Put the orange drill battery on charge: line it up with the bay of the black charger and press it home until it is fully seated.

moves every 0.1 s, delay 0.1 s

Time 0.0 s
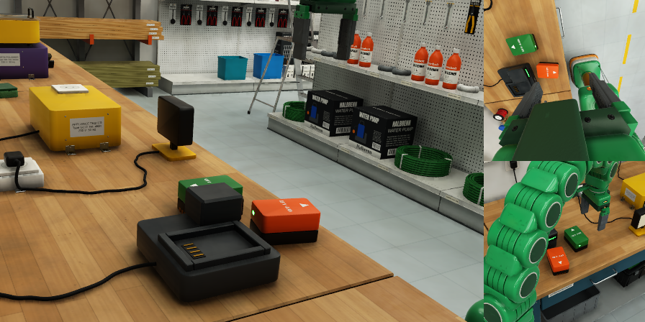C518 R540535515500600500586500551094e595456479

hold
R498506496500495500500
R495517488500488500500
R492529481500480500500
R490539475500473500500
R489543472500469500500
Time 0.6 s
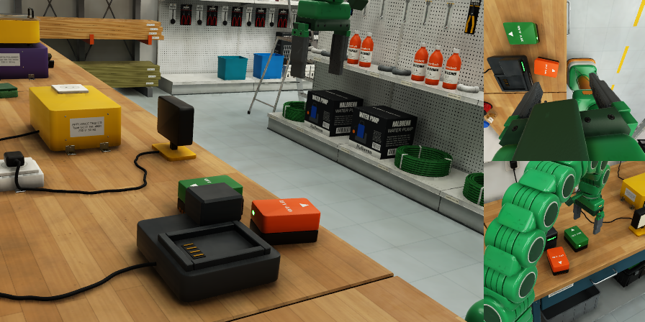C518 R538544509501600500573500569094e594458478

R489544472500469500500
R489544474500470501500
R490545473500470500500
R490545475500469500500
R490546476500469501500
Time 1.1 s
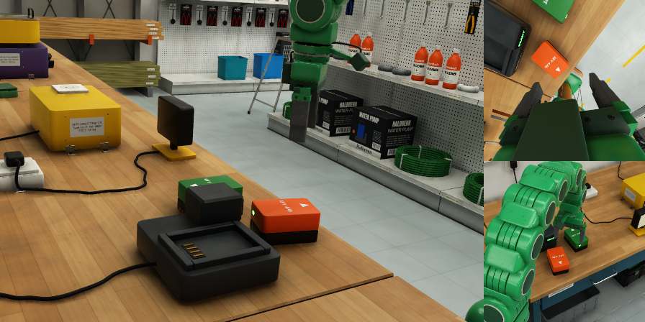C518 R531572493501600500516500599094e585469474

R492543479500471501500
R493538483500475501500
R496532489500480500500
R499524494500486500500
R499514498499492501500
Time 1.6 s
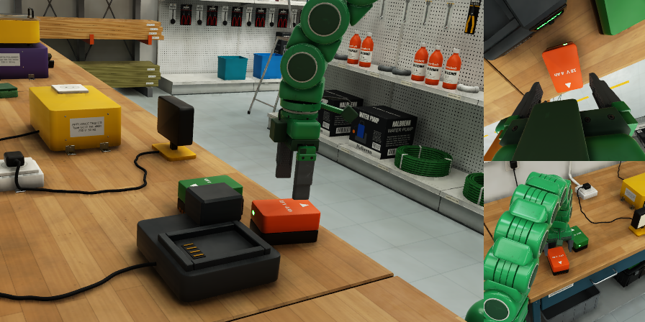C518 R529592485501600500473500596094e577479475

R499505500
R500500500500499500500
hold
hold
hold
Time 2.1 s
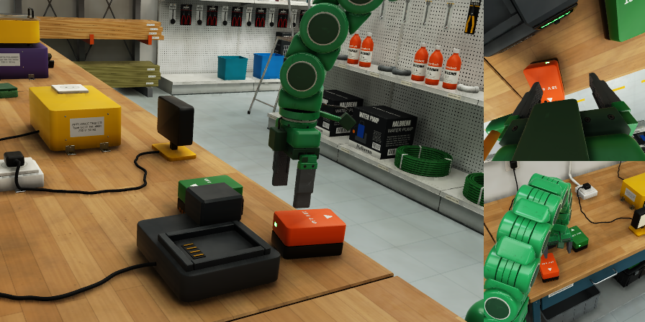C518 R529593485500600500470500595094e577479476

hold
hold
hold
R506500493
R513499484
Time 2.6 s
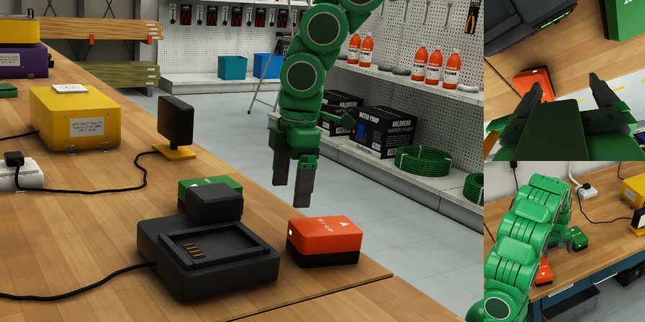C518 R529593485500600500470500595094e577479476

R520499476
R524499472
R522498473
R519499476
R514499482
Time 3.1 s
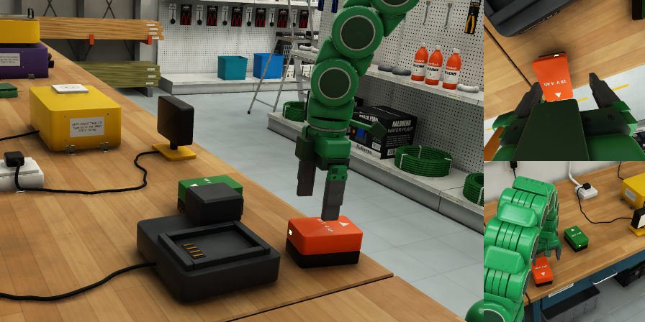C518 R540593472500600500470500595094e585476467

R509498488
R505499494
hold
hold
hold
R501508501
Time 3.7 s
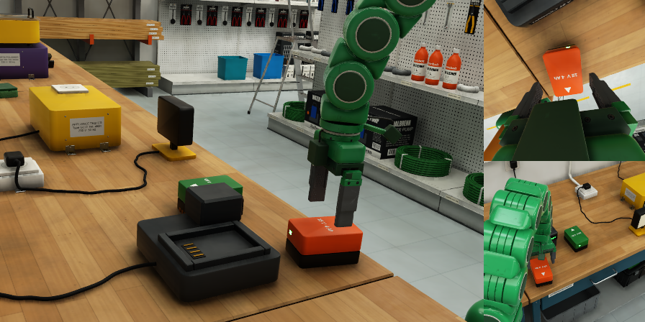C518 R544593468500600500470500595094e588475463

R501517501
R501524501
R500526501
R500523501
R500518501
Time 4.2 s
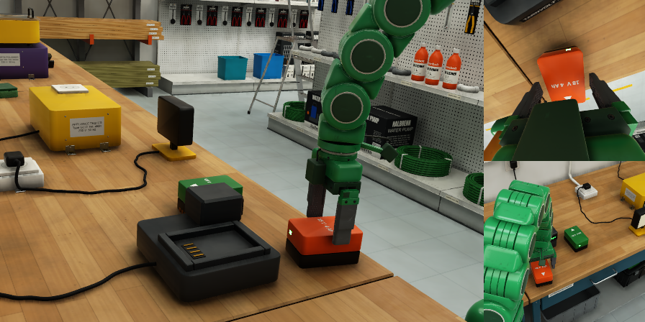C518 R544604468501600500470500595094e581482464

R499512500
R499507500
hold
hold
R501499500500500500470
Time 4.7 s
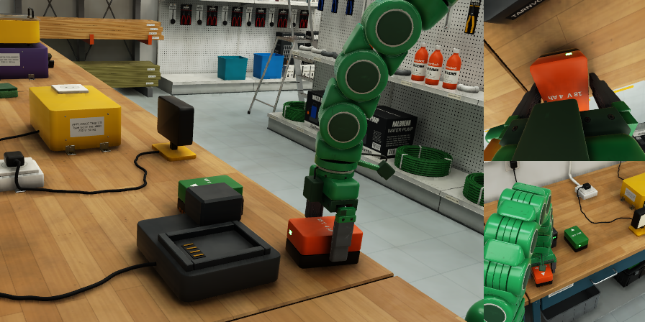C518 R544609468500600500470500595094e579484465

hold
R500500500
hold
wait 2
R500487500500501500500
R499474500500504500500
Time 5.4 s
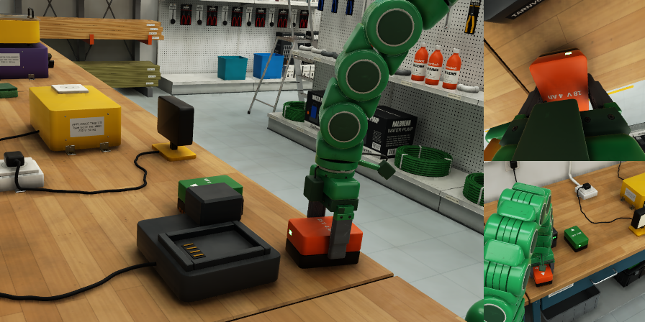C518 R544608468500600500470500595078e579484465

R498468500500514500500
R496467499500526500500
R496468498500531500500
R494470498500532501500
R492473497500532500500
